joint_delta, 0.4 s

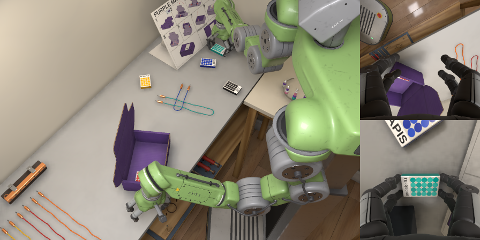R joints 72 25 35 22 30 -99 -12, 249 -708 795, 0 -1 -100, 87 -49 0, 72, tips 19 -42 147, 18 45 147, -18 44 147, -18 -43 147. L joints 6 -26 62 85 60 -144 -94, 456 222 935, 17 -4 -98, 82 56 12, 80, tips 18 48 146, 18 -48 146, -18 -48 146, -18 48 147. Torso joints 739. Base. Camera 297 644 2043, 7 -58 -81, -99 -11 0

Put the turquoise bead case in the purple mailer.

R500499500500500500500483t500509499i500478497m500477497r500523496 L500500500500500500500501t500500500i500500500m500500500r500500500 B500500500
